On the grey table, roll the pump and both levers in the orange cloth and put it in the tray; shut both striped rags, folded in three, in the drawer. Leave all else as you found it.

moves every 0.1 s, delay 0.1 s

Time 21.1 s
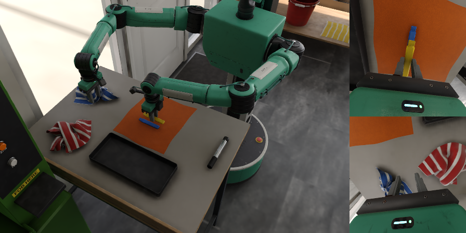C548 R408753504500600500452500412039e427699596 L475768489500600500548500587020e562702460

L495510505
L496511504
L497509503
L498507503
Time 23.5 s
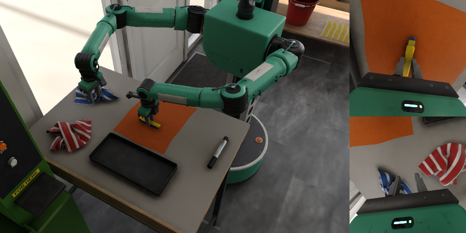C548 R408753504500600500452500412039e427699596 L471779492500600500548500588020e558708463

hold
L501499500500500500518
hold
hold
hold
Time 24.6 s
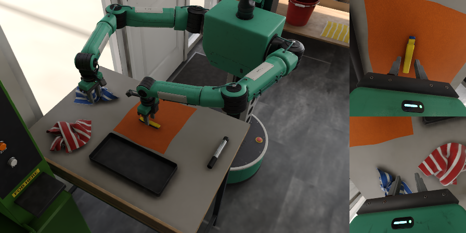C548 R408753504500600500452500412039e427699596 L471773491500600500551500586038e559704462

L507484495500507500500
L510492493500509500500
L514496489500512500500
L518496485500514501503
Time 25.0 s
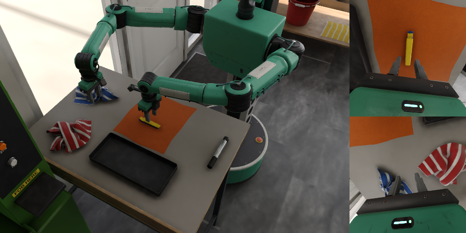C548 R408753504500600500452500412039e427699596 L474767489500600500561500579038e563702459

L523496483500516501500
L526496481500517500500e523496483
L528496479500518500500
L529497478500519500500
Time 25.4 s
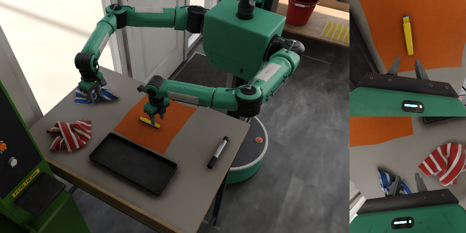C548 R408753504500600500452500412039e427699596 L484766481499600500578500562041e574700451

L530498478500519500500
L531498478500519500503
L532498477500519499500
L532498477500519499500
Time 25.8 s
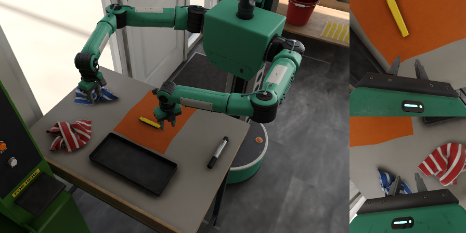C548 R408753504500600500452500412039e427699596 L496765471499600500593501538044e587700444

L531498477500519500500
L532498476500519500503
L533498476500519500500
L532498476500519500500
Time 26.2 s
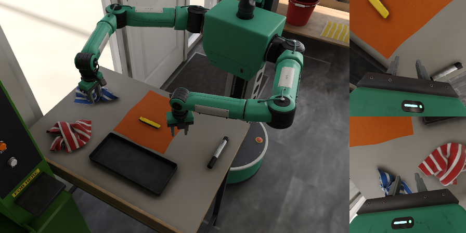C548 R408753504500600500452500412039e427699596 L510765461500600500600500510047e602700438

L532499476500519500500
L533499476499519500500e532499494
L533499476499518500500e533499495
L531498477500518500503e531501496
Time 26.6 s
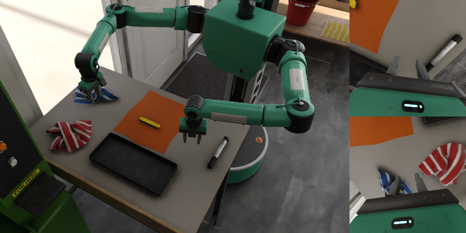C548 R408753504500600500452500412039e427699596 L523765451499600500598501481047e617700435

L529499479500516499500e526501498
L526499481500514499500
L521499484500511500500
L517499487500508500500
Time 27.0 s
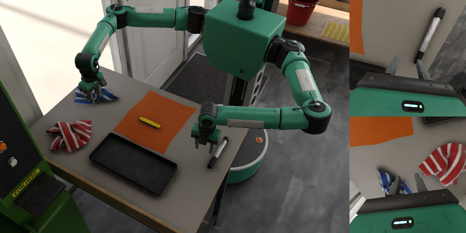C548 R408753504500600500452500412039e427700596 L534765443500600500592500462050e626700435

L515505490500506500500
L512510491500505500500
L509514493500504500500
L507514495
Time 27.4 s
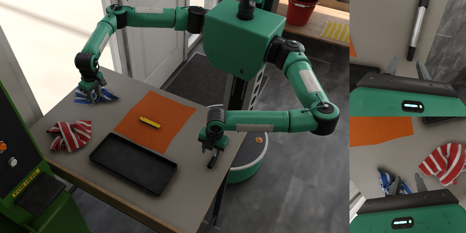C548 R408753504500600500452500412039e427699596 L540767438500600501588501452050e633702435

L505508498
L502502500
hold
hold
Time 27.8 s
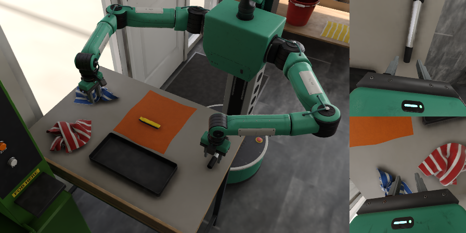C548 R408753504500600500452500412039e427699596 L542771436500600501587501451050e634704435

hold
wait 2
L500499501
hold
hold
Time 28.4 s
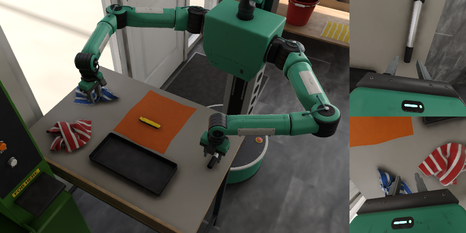C548 R408753504500600500452500412039e427699596 L541771436500600501587500451050e634704435

hold
L501504500
L501508501500500500497
L501512501
L501514500
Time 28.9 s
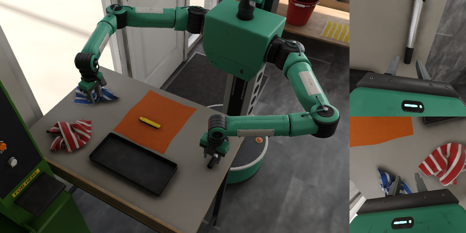C548 R408753504500600500452500412039e427699596 L541774437500600501587500451047e634706435

L501515500
L501514500
L501513501
L501510501
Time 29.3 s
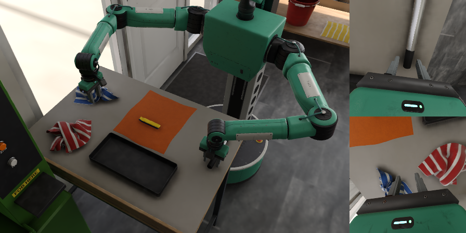C548 R408753504500600500452500412039e427699596 L541780436500600501587500451047e633709434

hold
L501500500
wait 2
L501499500499500500460
L501499500499500500460
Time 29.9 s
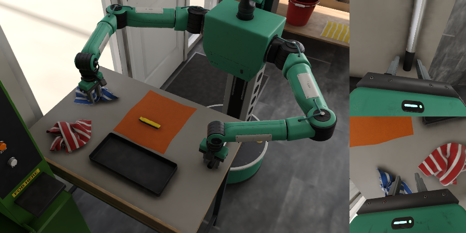C548 R408753504500600500452500412039e427699596 L541782436500600501587500451047e633709435

L501499501500500500460
L501499501500500500476
hold
hold
hold
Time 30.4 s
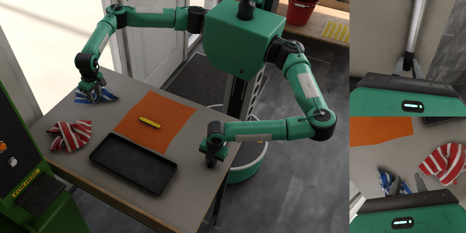C548 R408753504500600500452500412039e427699596 L541782436500600500587500451024e633709434

hold
L500491501501499500500
L499482502e498490500
L498474503500498500500
L497472504500497500500
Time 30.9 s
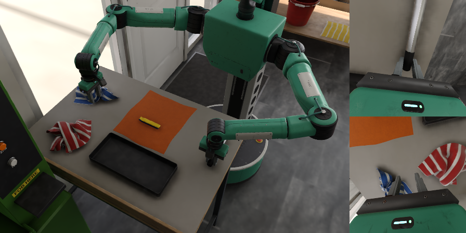C548 R408753504500600500452500412039e427699596 L541775437500600500588500452024e633705435

L496474504500497500500
L495479504500497500500
L495488506500495500500
L493494507500494500500
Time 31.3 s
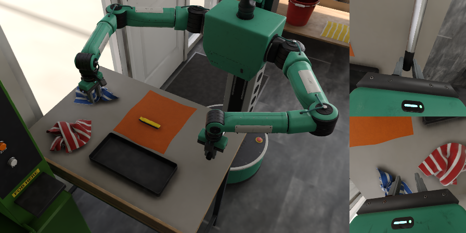C548 R408753504500600500452500412039e427699596 L539767438500600500590500456024e632702435

L489497509500491500500
L486498510500488500500
L484498512500486500500
L482498514501484500500
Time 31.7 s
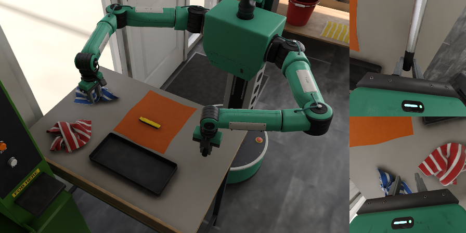C548 R408753504500600500452500412039e427699596 L533766442500600500596500470024e627702435

L480498516501483501500
L480499516500482501500
L480498516500482500500e476497503
L479498516500482500500e474496504
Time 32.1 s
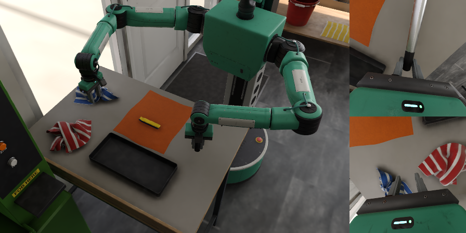C548 R408753504500600500452500412039e427699596 L523766449500600500600500500024e615701436

L479498516500482500500
L480499515500481500500
L480499515500481500500
L480498515500482501500
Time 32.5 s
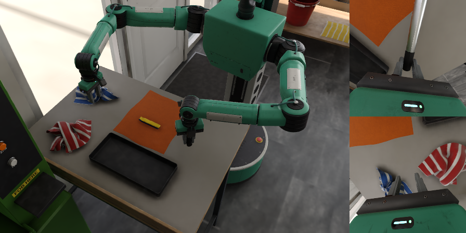C548 R408753504500600500452500412039e427699596 L515766455500600500597500524024e607700437

L480498516501482501500
L480498516501482500500
L480499516500482500500
L479499516500482500500
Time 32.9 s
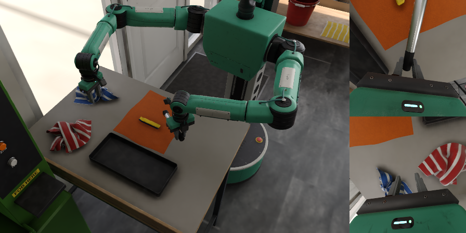C548 R408753504500600500452500412039e427699596 L506766461500600501587499549024e597700440

L479498516500482501500
L479498516500482501500
L480498516500482501500
L481499515500483500500
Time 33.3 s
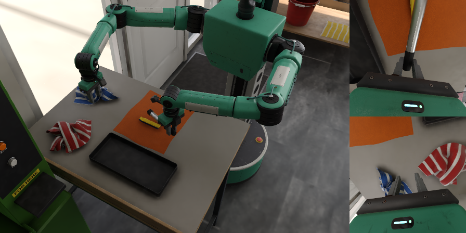C548 R408753504500600500452500412039e427699596 L495766469500600500568500573024e585700445

L484499514500486500500e480497511
L486499512500489500500
L489498509500491501500
L492499508501494501500
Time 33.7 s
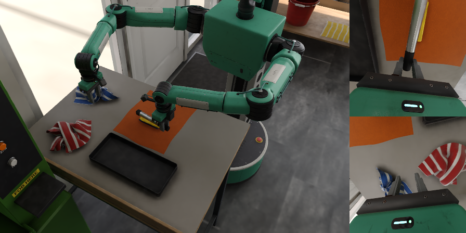C548 R408753504500600500452500412039e427699596 L488766474500600500553500585024e578699449

L495503507500496501500
L496508506500497500500
L497512505500498500500
L497513504
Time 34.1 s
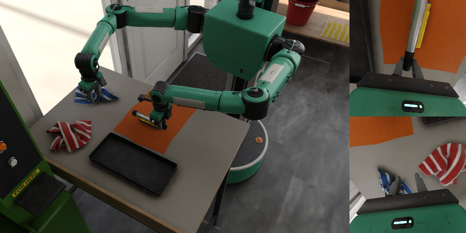C548 R408753504500600500452500412039e427699596 L486769476500600500549500587024e575701450

L498512503500499501500
L499509503
L500505502
hold
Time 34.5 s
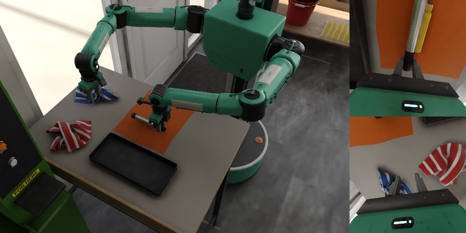C548 R408753504500600500452500412039e427699596 L485773477500600500548500588024e573704451

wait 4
L502498500
hold
hold
hold
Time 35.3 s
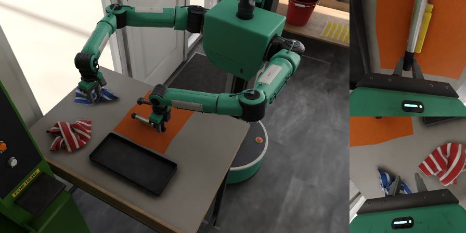C548 R408753504500600500452500412039e427699596 L485773477500600500548500588024e574703451

L501503500
L501508500
L501512500
L501512500
L502511500
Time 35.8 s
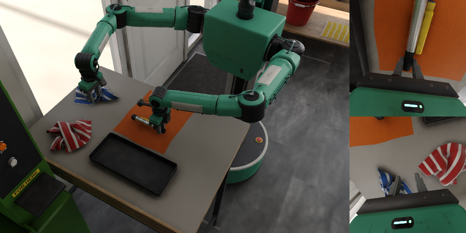C548 R408753504500600500452500412039e427699596 L485777477500600500548500588024e573705451

L502509501
hold
L501500501
hold
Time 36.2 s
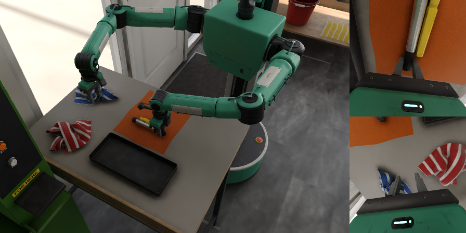C548 R408753504500600500452500412039e427699596 L485781477500600500548500588024e573708451

L501499500
L501499500500499500514
hold
L501499500500500500500
hold
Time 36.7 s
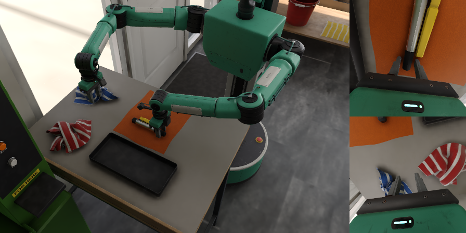C548 R408753504500600500452500412039e427699596 L485781477500600500548500588038e573708451

hold
hold
R504501498 L502491500
R508503496 L503484499
R511504494 L504478498
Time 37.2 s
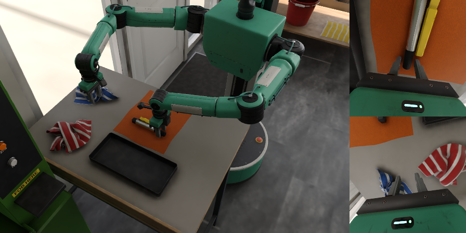C548 R409754503500600500452500412039e427699596 L485779477500600500548500588038e573707451

R513505492 L504477497
R516506490 L504480496
R518507489500500500497 L504485496
R521509486500500500497 L504492492
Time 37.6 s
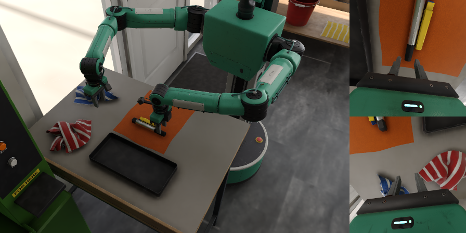C548 R414757499500600500452500412039e428700593 L486770476500600500548500588038e575702450

R524510484 L504497487500500500497
R527511482 L504501480
R527512482499500500497 L503502476
R525513483 L502503475
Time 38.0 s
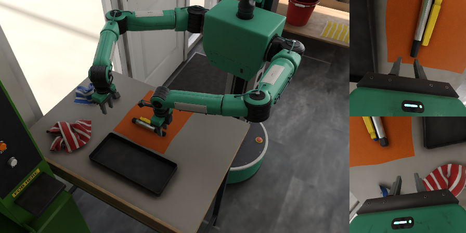C548 R424762492500600500452500412033e428702587 L487770469500600500548500588035e577702449

R521513485 L502503475500500500497
R517513487 L501504479
R513514490 L501504484
R508517494e503504488 L501507489
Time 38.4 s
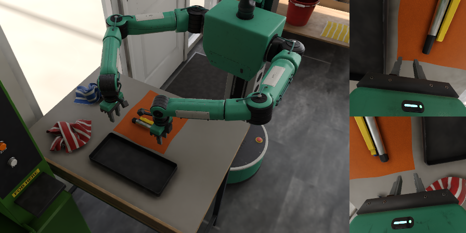C548 R432768486500600500452500412033e430704581 L487771459500600501548499588032e579704448

R505518496e502507491 L500510493
R503516497e503508492 L500512496
R502515499 L501511498
R501508499 L502507499
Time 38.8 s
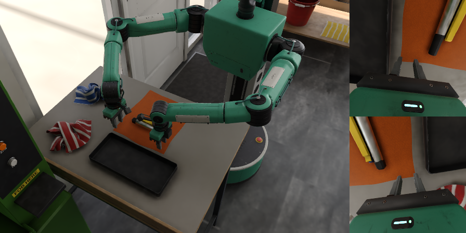C548 R434776484500600500452500412033e431707578 L487776456500600501548500588032e579706448

L501499500
R502499501
hold
hold
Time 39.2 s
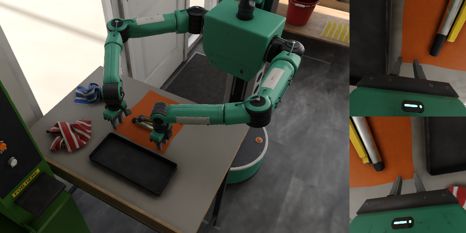C548 R434777484500600500452500412033e431708577 L487777456500600500548500588032e579708448

hold
R501501501 L501501500
R502503501 L501503501
R502505500 L501505502
R503506500 L500506502
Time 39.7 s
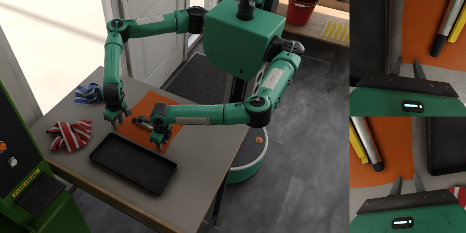C548 R434779484500600500452500412033e431708577 L487778456500600500548500588032e579708448

R503506501 L500506501
R502504501 L501505501
R501503500 L501504501
R501503500 L501504500
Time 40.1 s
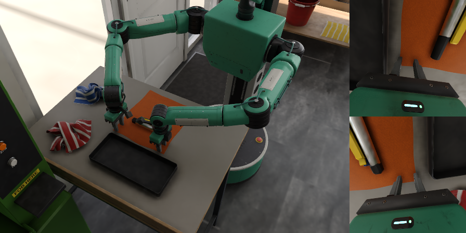C548 R435781484500600500452500412033e431710577 L486781457500600500548500588032e578710448

R501502500 L502503500
R501501500 L502502500
hold
R502500501500500501497
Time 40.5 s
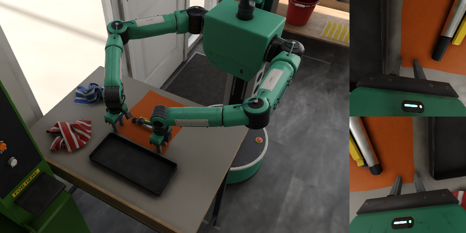C548 R435782484500600500452500412033e431710577 L486782457500600500548500588032e578710448

R502500501500500501496
hold
R501500500500500500503
hold
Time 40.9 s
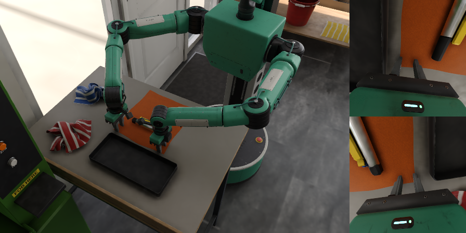C548 R435782484499600500452499412029e431710577 L486782457500600500548500588032e578710448

hold
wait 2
R501501500500500500493 L502501501500500500493
R502501502 L502501502
R502501503500500500496 L503501503500500500494
